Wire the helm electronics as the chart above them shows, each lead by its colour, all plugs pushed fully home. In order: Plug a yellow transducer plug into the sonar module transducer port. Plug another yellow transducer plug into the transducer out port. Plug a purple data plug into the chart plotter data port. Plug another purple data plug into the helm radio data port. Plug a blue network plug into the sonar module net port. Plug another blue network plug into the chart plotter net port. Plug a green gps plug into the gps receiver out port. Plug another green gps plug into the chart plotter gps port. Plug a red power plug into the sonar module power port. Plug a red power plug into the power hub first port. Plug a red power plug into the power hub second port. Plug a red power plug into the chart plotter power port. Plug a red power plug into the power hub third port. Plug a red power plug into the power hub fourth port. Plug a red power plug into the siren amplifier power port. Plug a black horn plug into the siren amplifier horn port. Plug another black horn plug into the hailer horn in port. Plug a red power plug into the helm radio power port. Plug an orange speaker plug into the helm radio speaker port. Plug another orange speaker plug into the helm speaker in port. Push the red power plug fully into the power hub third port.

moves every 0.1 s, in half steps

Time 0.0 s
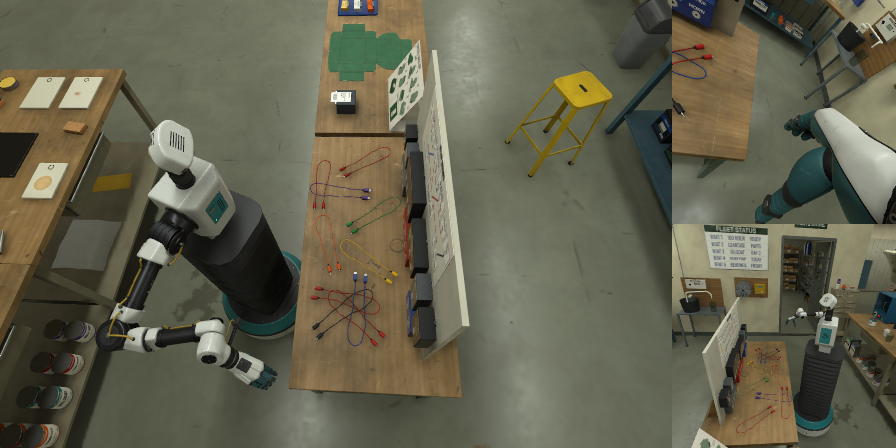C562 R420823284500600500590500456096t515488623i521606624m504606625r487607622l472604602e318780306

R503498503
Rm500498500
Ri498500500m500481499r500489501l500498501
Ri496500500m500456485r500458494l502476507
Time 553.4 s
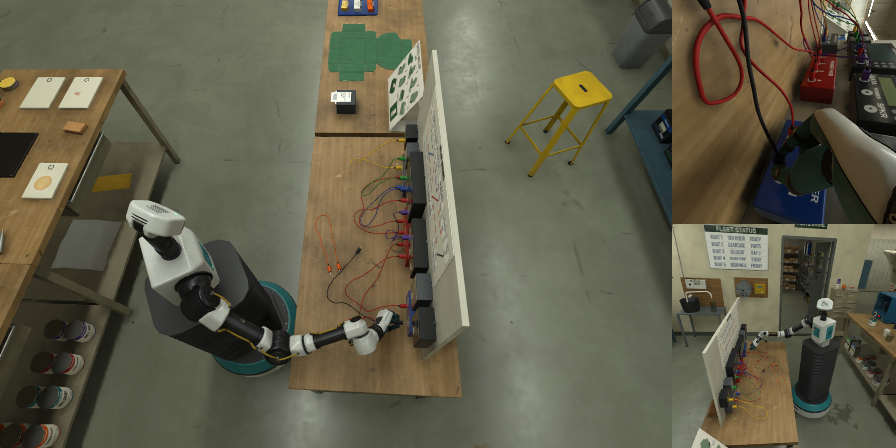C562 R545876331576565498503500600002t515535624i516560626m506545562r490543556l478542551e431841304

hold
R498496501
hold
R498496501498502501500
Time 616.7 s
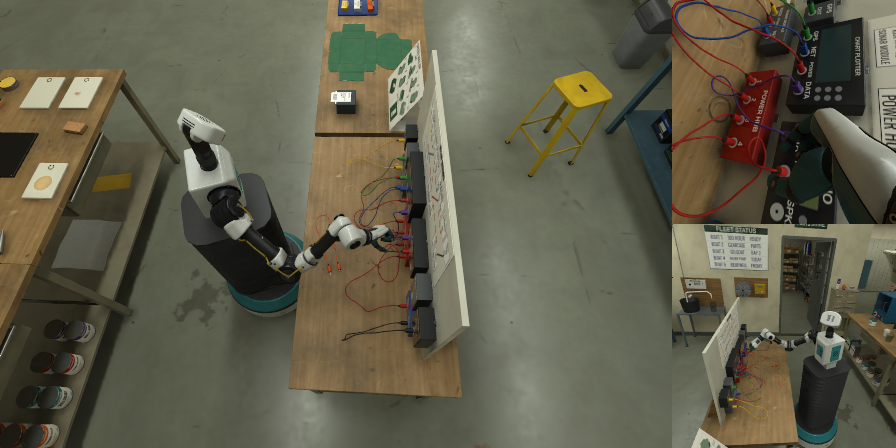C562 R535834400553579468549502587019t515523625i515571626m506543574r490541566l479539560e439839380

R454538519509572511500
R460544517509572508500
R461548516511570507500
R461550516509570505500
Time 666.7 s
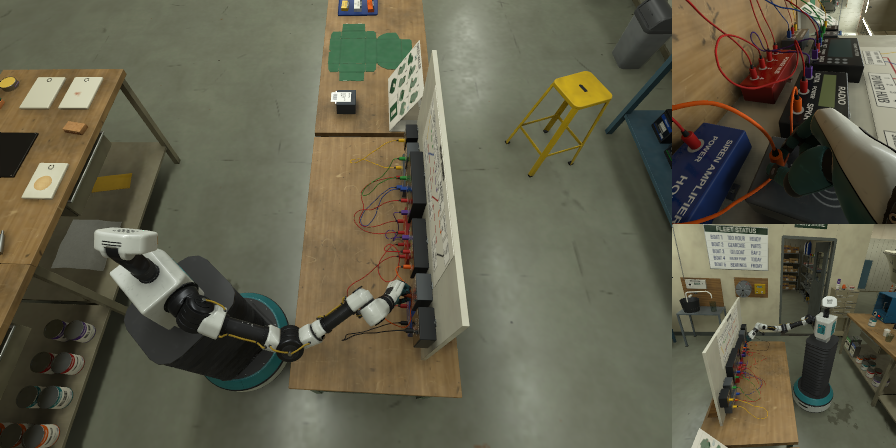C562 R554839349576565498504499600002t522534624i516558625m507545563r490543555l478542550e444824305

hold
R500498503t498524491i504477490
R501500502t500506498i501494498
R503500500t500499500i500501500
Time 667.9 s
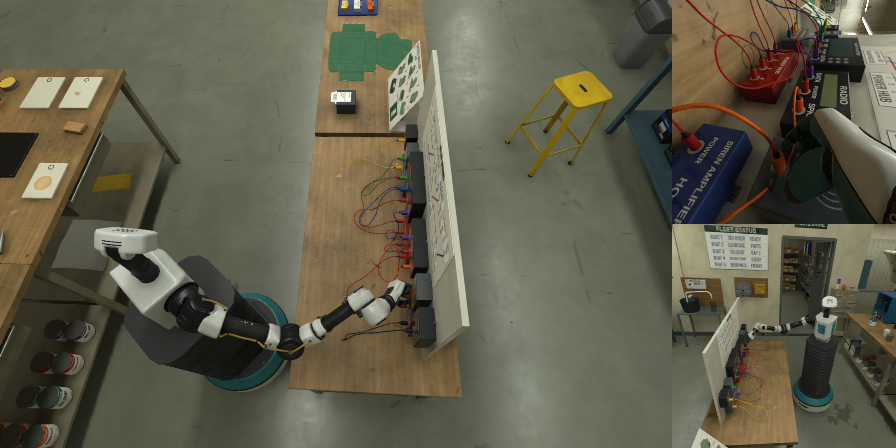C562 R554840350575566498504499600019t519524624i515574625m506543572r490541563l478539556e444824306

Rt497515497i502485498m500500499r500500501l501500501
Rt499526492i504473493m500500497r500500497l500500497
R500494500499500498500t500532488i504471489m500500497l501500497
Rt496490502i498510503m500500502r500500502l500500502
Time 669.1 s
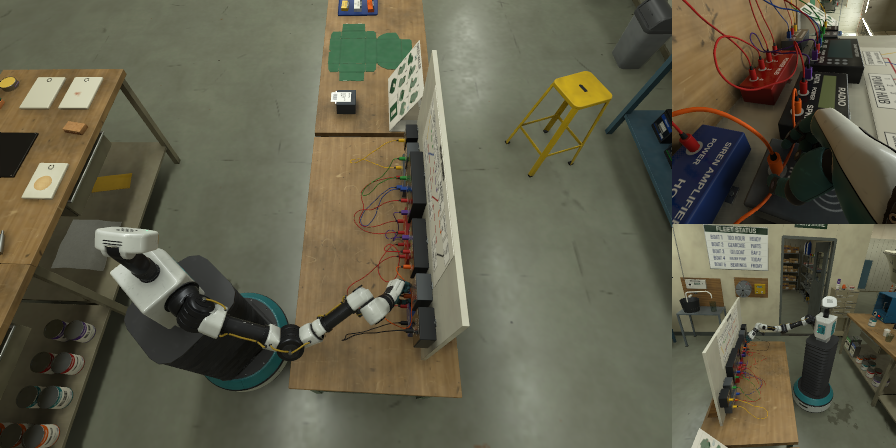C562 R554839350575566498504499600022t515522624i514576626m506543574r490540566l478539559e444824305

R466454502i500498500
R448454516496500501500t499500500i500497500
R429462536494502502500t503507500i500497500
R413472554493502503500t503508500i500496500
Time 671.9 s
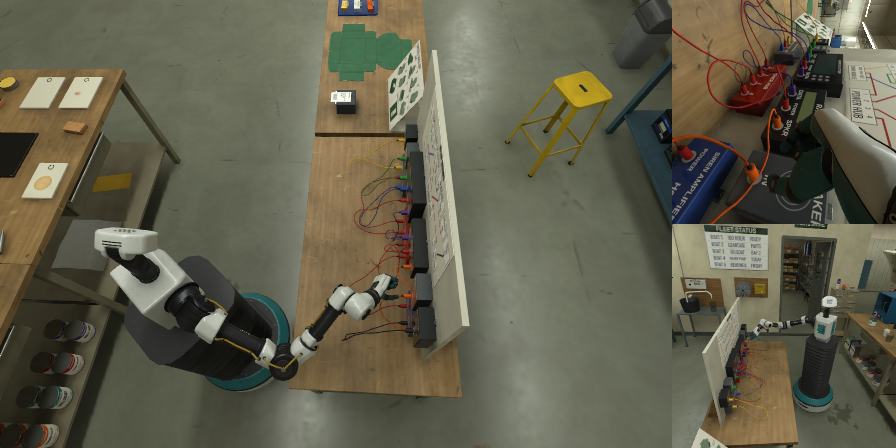C562 R541827351576565498503500600019t515523625i515570625m506543574r490540566l478539559e441820289

R507496492
hold
hold
R514510499500502500500
R532524498500506500500
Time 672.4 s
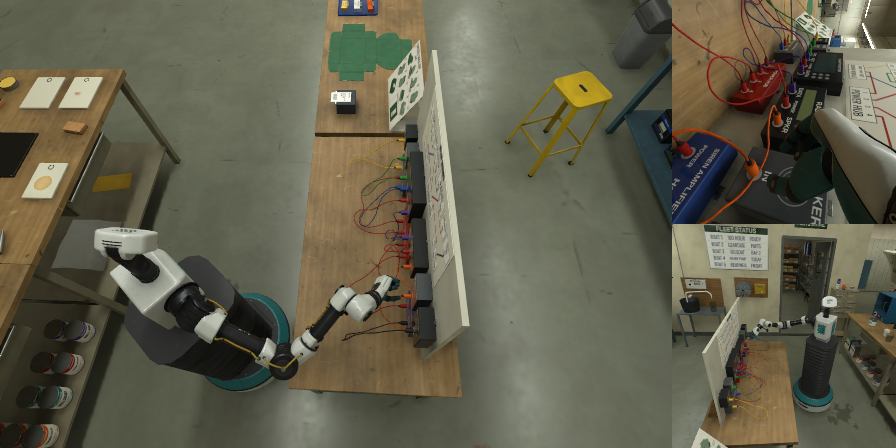C562 R543828349577564498503500600019t515523625i515570625m506543574r490540566l478539559e441820291

R538536500500506500500
R536536500
R524532498499502498500
R516528497
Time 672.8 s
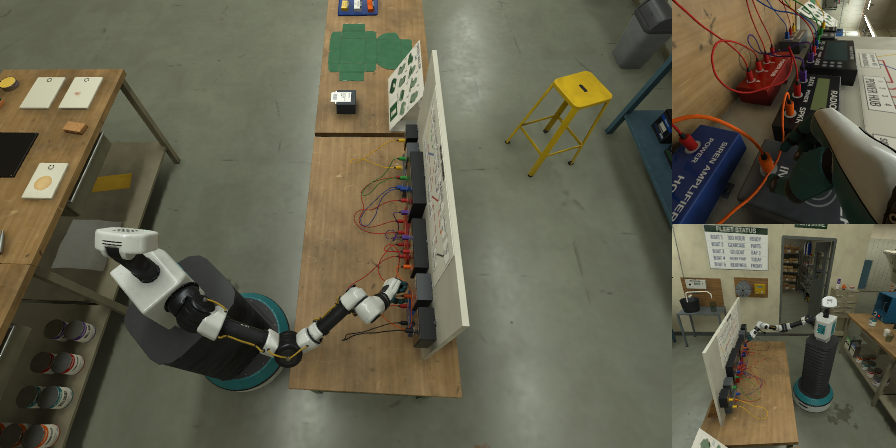C562 R551836349576565496506500600019t515523625i515570625m506543574r490540566l478539559e443825301

R507520499
R504514499
hold
hold
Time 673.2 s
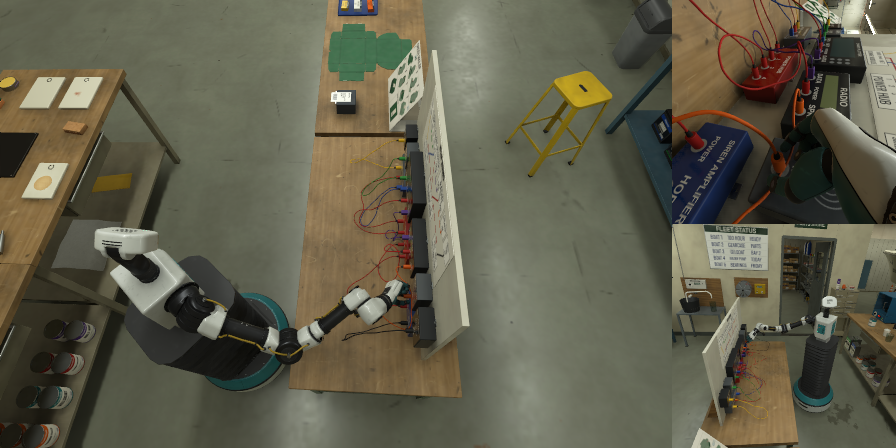C562 R552840349576564495506500600019t515523625i515570625m506543574r490540566l478539559e443826303

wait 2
R497496500
hold
Rt500506499i500496500
hold
Rt500506500
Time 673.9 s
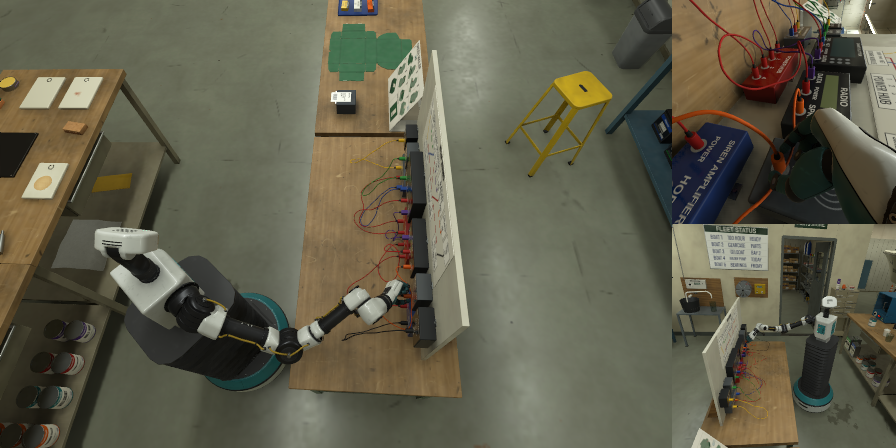C562 R553840349577564495506500600012t515528624i515567625m506543574r490540566l478539559e443826303

Rt500504500i500496500
Rt500503500i500496500
Rt500504500i500496500
Rt500504500i501496500
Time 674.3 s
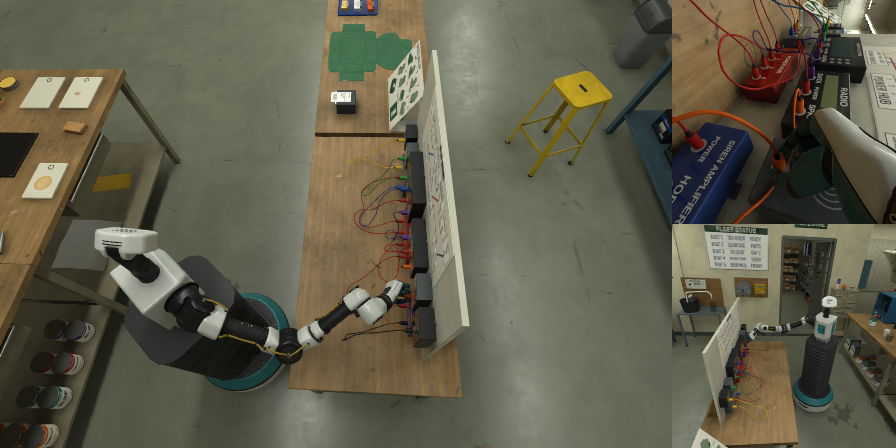C562 R553840349577564495506500600008t515530624i515564625m506543574r490540566l478539559e443826303

Rt500499500i501496500
Ri501496500
Ri500496500
Rt500509498i500494498m500500499
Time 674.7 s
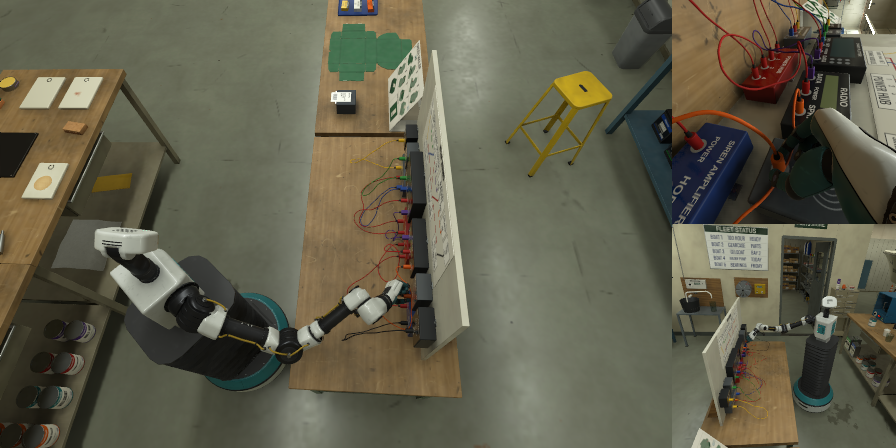C562 R553840349577564495506500600007t515529624i516559626m506543574r490540566l478539559e443826303

Rt502523492i503482492m500500497r500500497l501500498
Rt504535485i506471484
Rt504536484i506469483m500500497r500500497l501500497
Rt504534484i506469483m500500497r500500497l501500497
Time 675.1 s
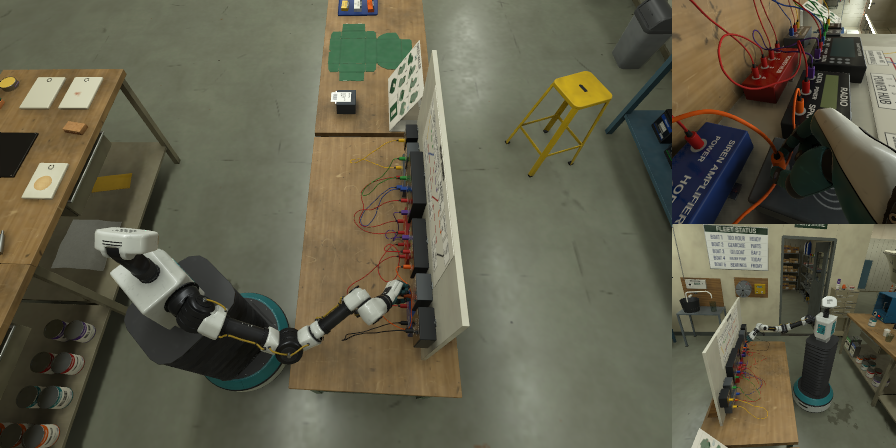C562 R553840349577564495506500600003t515533624i516558625m506544571r490540563l479539557e443826303

Rm500500497
Rm500500497r500500497l500500498
Rt504531486i505472485m500500497r500500497l500500498
Rt503523491i504479490m500500497l500500498
Rt502515495i502486495m500500497r500501497l500501498
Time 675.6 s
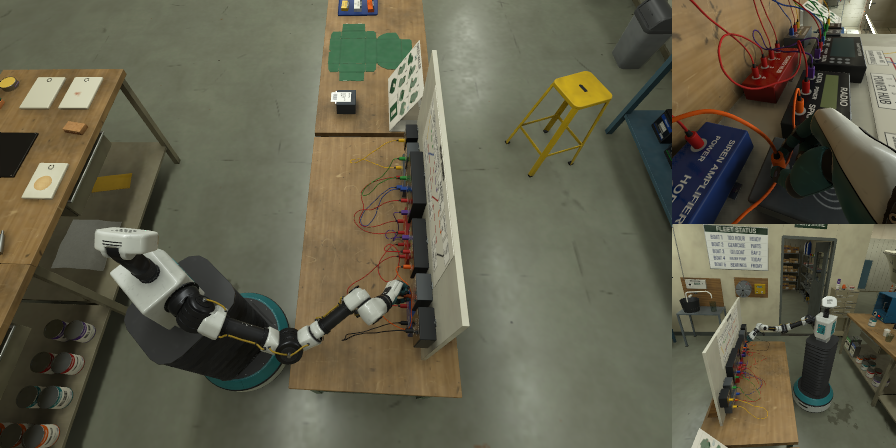C562 R553840349577564495506500600003t515533624i516559625m507544566r490540559l479539553e443826303

Rm500500497l500501498
Rm500500497
R494494502m500501498r500501499l500501499
hold
Rt502518494i503484494m500501499r499501499l500501499
Rt503521493i504481492r499501499
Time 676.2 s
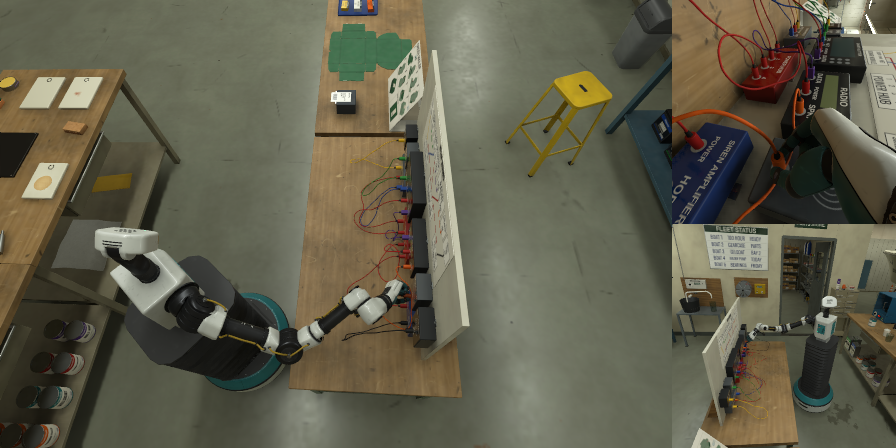C562 R553840349577564495506500600004t515532624i516559625m507545563r490542557l478541551e443826303

R496496501t503525491i504477490
Rt504530487i504473486r500501500
R491496502t504532485i503470483
R487496503t505534484i504468482r500501500
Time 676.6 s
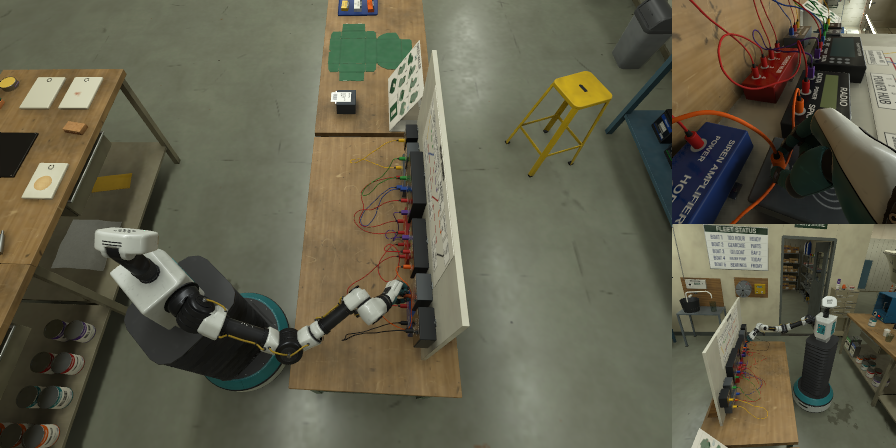C562 R552840349577564495506500600003t514533624i517558625m507545562r490543556l478541551e443826303

R484496503
R481496502i506469483
R480494503
R481494502
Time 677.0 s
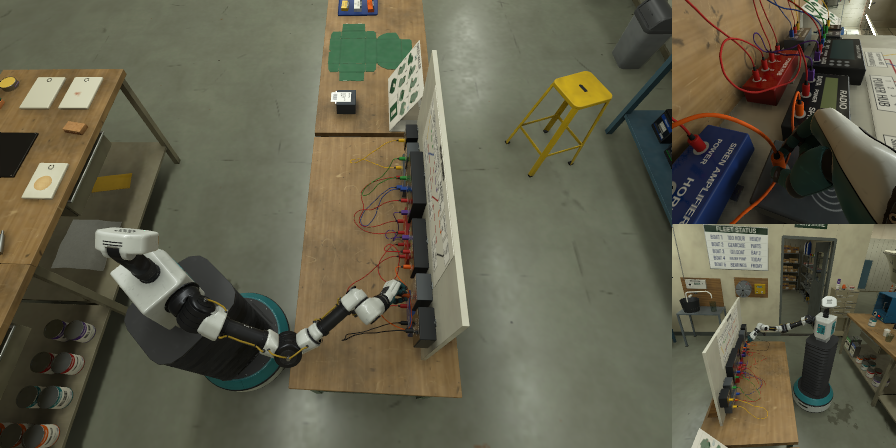C562 R550840349576564495506500600003t515533624i516558625m507545562r490543556l478541551e441826300

R483496501
R480498498t505527488i505475488r500500499l500501500
R476496499t503519493i503483493m500501499r500501499l500501499
R474494500t503515495i502486495
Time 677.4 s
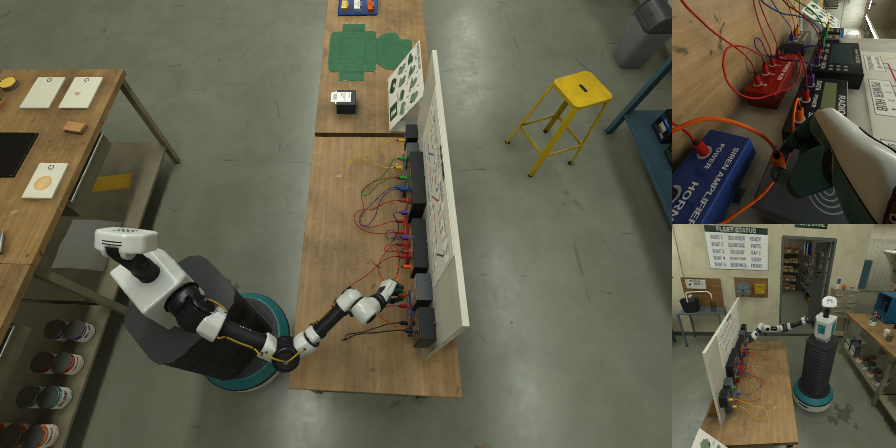C562 R547840350577564495506500600004t515533624i516559625m507545562r490543556l478542550e440826295

R483494501
Rm500499501l501500501
hold
hold
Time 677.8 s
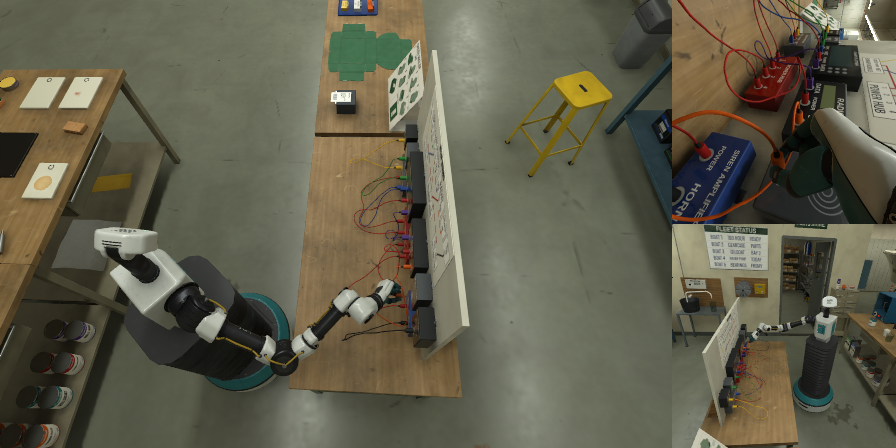C562 R545840350577564495506500600004t516533624i516559625m507545562r490544555l478542550e439826293

hold
hold
hold
R496496501
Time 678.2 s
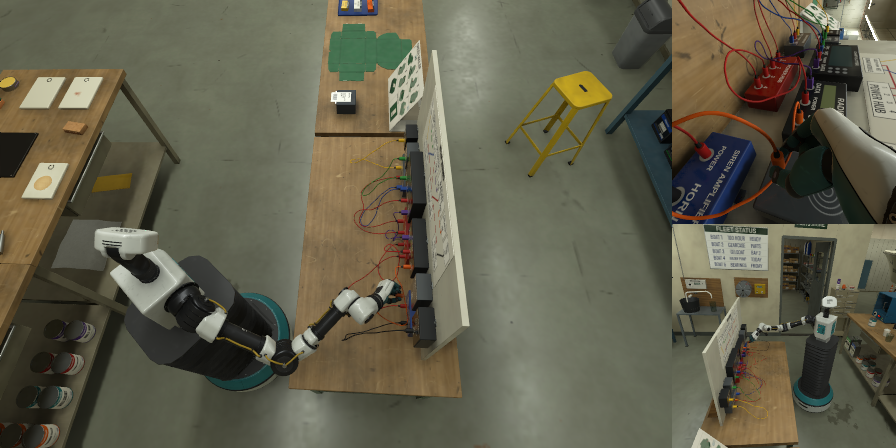C562 R545840350577564495506500600004t516533624i516559625m507545563r490544555l478542551e439826293

hold
hold
hold
Rt501515495r500499500
hold
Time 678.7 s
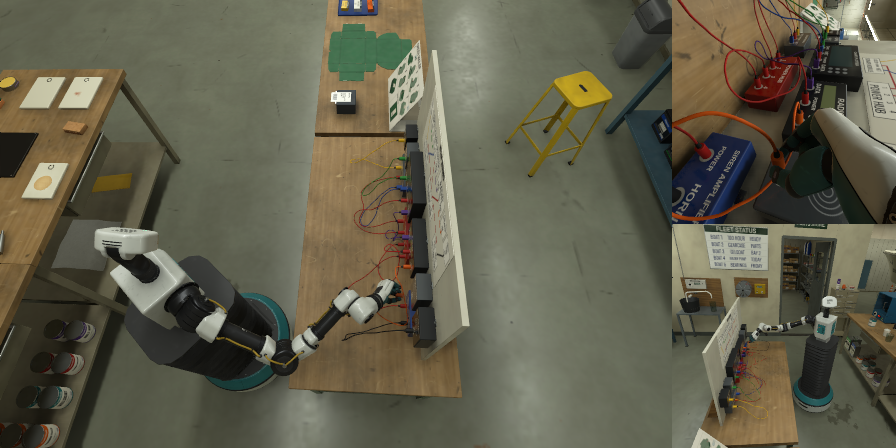C562 R545840350577564495506500600004t516533624i516559625m507545563r490544556l478542551e439826293

R490496500500502503500
R479496499498502507500
R470496498496502511500
R465496498496504514500
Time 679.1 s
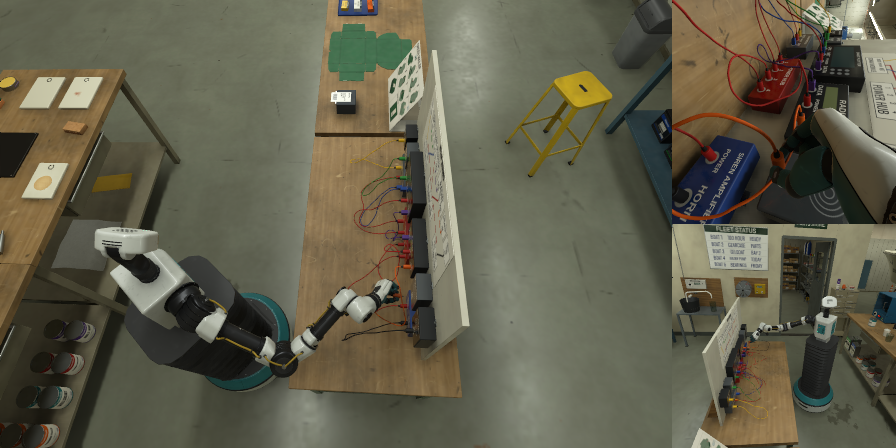C562 R542840349574567494507502600004t516533624i516559625m507545563r490543556l478542551e439825292

R462496500497504515500
R462496500497504515500
R462494500496502514500
R462496500496502514500t500515495
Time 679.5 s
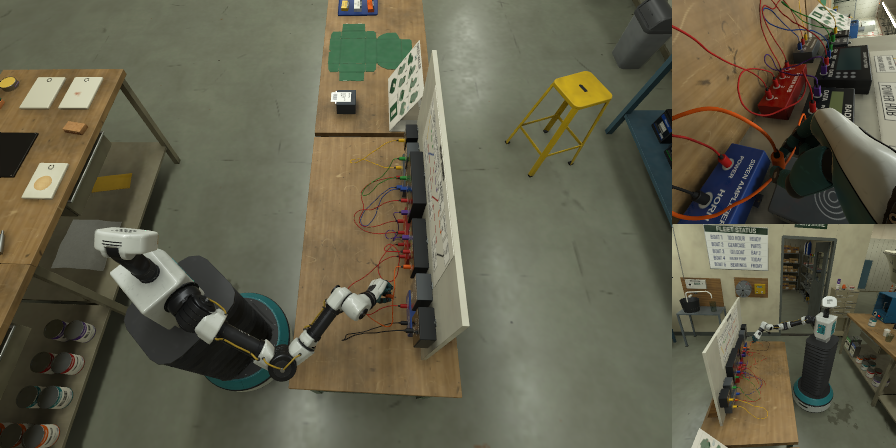C562 R535840349566574490509505599004t516533624i516559625m507545563r490543556l478542551e438823288

R461496503494502512500
R463494504495500509500
R461494506493500508500
R460492504493500508500
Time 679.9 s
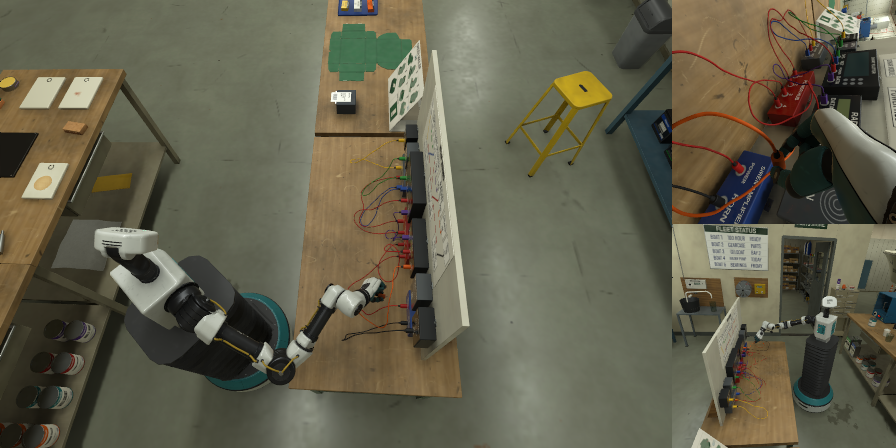C562 R527840350561578487509510599004t515533624i516559625m507545563r490543556l478542551e438821285

R461492506495500509500
R461494506495498509500
R461494506493500508500
R463492504493500508500
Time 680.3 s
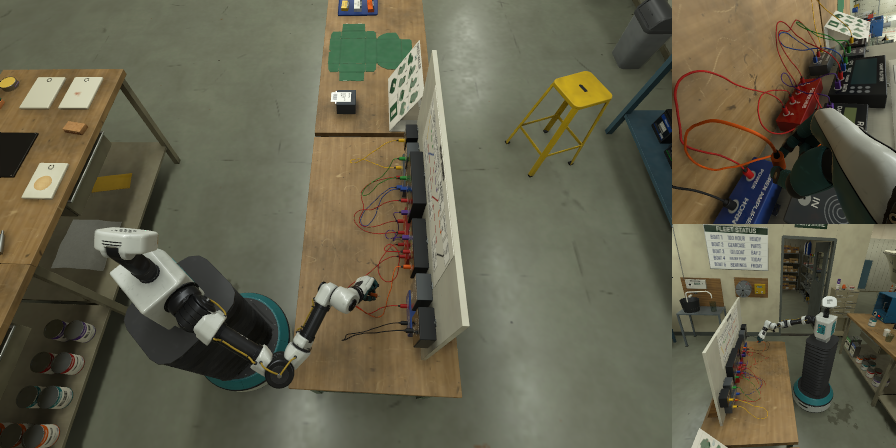C562 R520840351557581484508514599004t515533624i516559625m507545563r490543556l478542551e437819283

R461494506493500508500
R461494506495498509500
R461494506495498509500
R464492506493500508500
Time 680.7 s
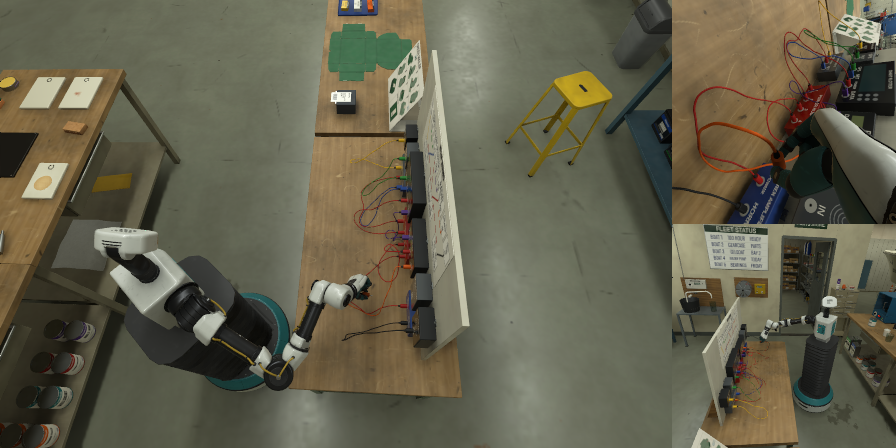C562 R513839351553583481507518598004t515533624i516559625m507545563r490543556l478542551e437816281

R468494505495500507500
R475494504497500505500
R484496503
R491496502498500501500
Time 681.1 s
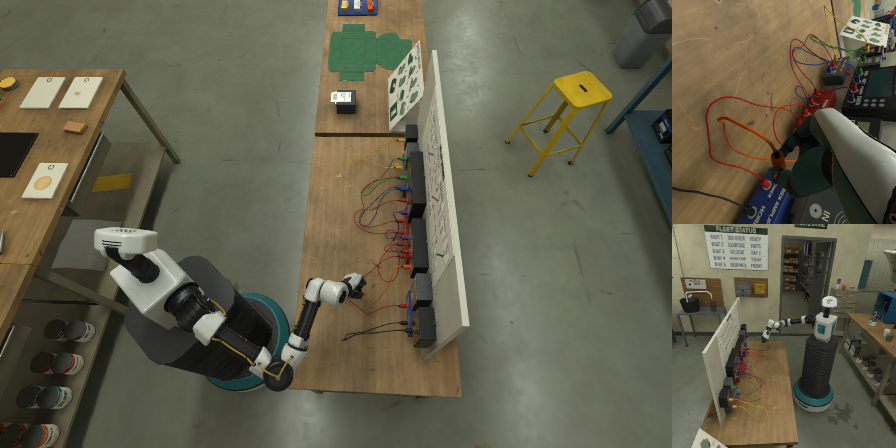C562 R507839352549584479506521598004t515533624i516559625m507545563r490543556l478542551e437816280

hold
R498496501
hold
hold
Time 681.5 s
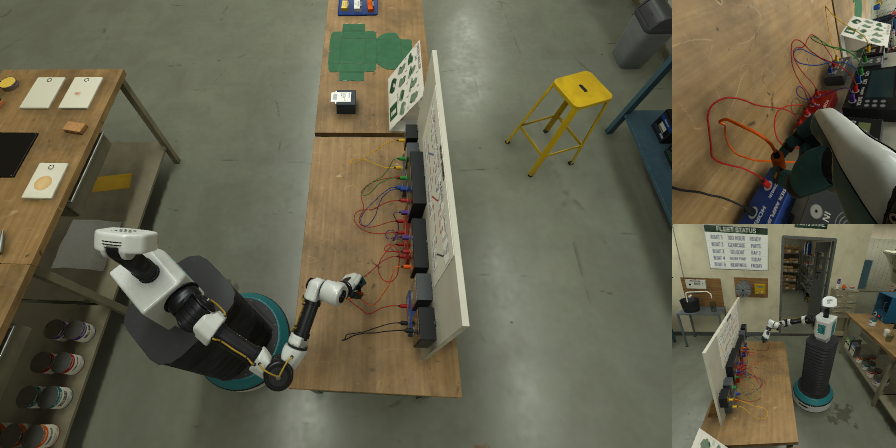C562 R507839352549584478506522597004t515533624i516559625m507545563r490543556l478542551e437816280

hold
R498496501
R500496503
hold
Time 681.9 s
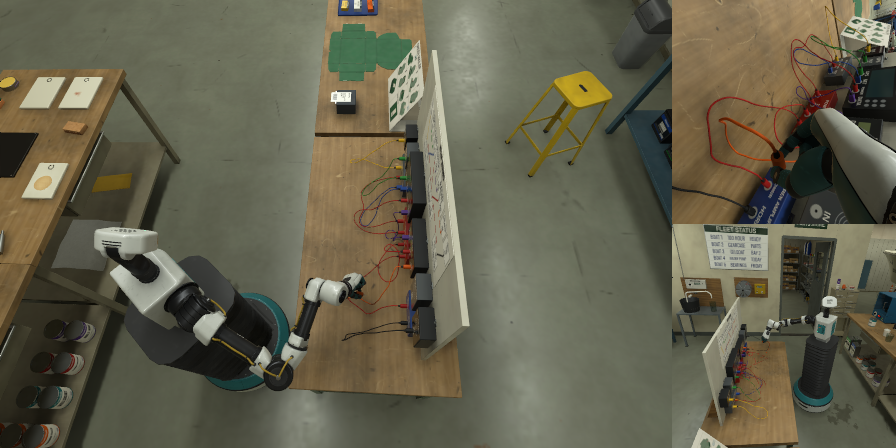C562 R507839352549584478506522597004t515533624i516559625m507545563r490543556l478542551e437816281

hold
hold
R536494497507498489500
R576494493514494479500
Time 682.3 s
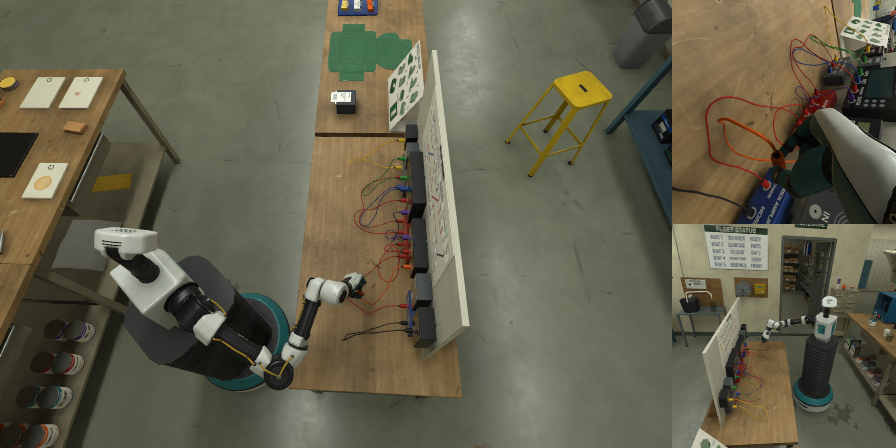C562 R509839352551584480506520598004t515533624i516559625m507545563r490543556l478542551e437817281

R609492489521492468500t501517494i503483493
R618492487524492463500t502521493i504480492
R610494486521494462500t502524491i504477490
R594498486518496468500t503527488i505474487
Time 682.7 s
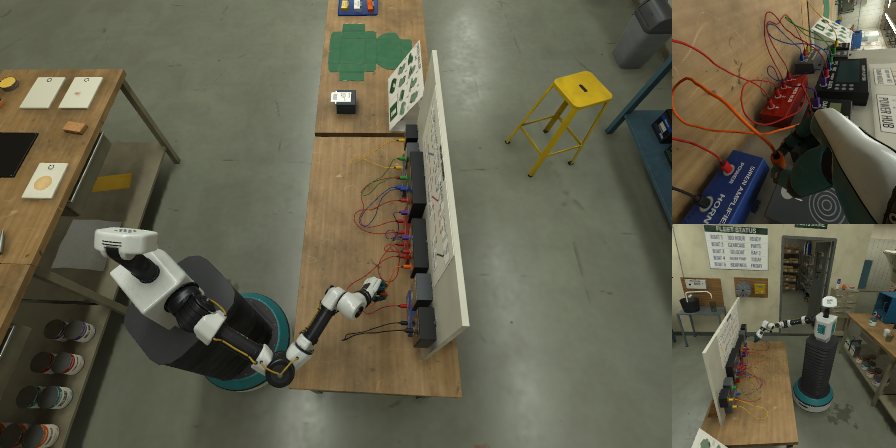C562 R533837350569572494504505600003t514534624i519559625m507545563r490543556l478542551e438820284

R572502491511498481500t505530487i503470485
R553506496505498491500t508532485i503468482
R536506500t510532485
R521506501
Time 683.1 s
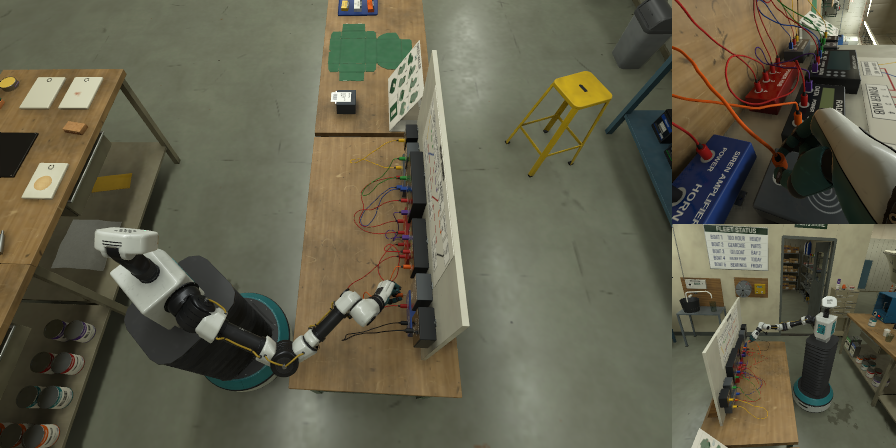C562 R545839349575567498502500600002t510534623i516559625m507545563r490543556l478542551e440824293

R510500500t511533485
hold
hold
hold
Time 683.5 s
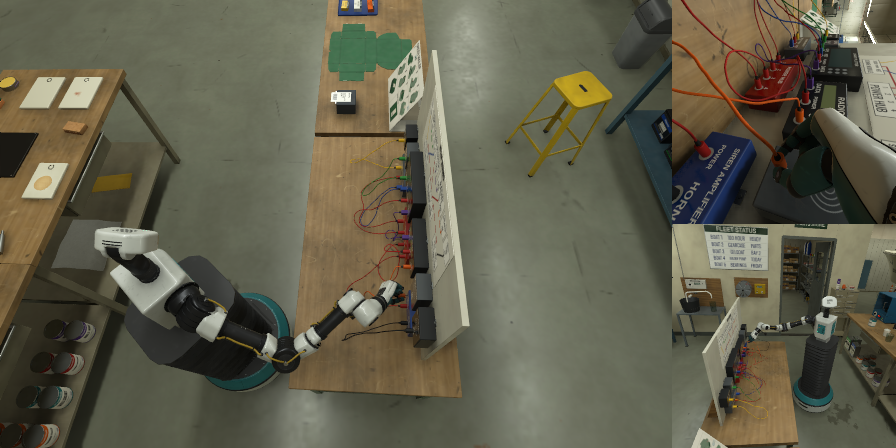C562 R547840349575566498502500600002t512534624i517559625m507545563r490543556l478542551e441825295

hold
hold
R494496499
Rt510533484i506469483
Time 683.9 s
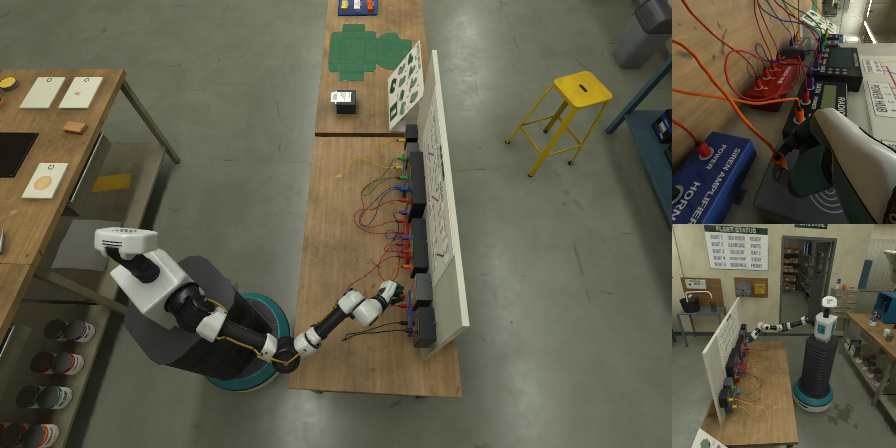C562 R547840349575566498502500600002t513534624i517559625m507545563r490543556l478542551e441825295

hold
hold
hold
hold
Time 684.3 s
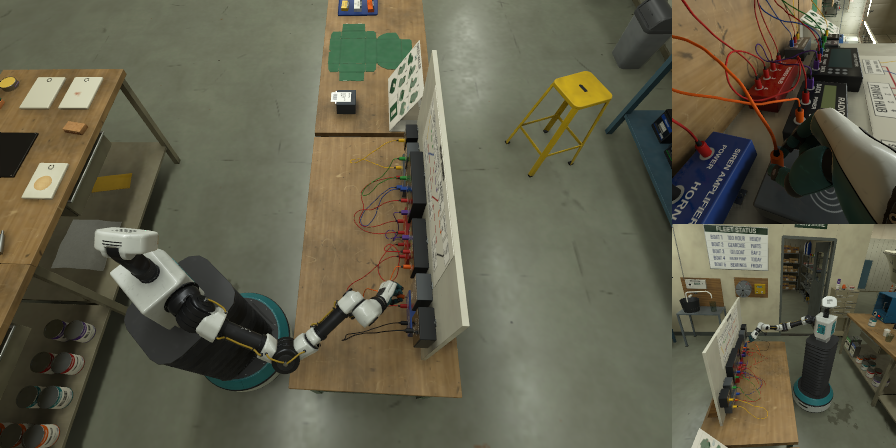C562 R547840349575566498502500600003t520534624i516559625m507545563r490543556l478542551e441825295

R501494502500510500500t501531485i506471485
R504494502500518500500t499523491i504478491m500501499r500501499l500500499
R504494505500518500500t497515495i502486495
R503494503499514498500t496514495
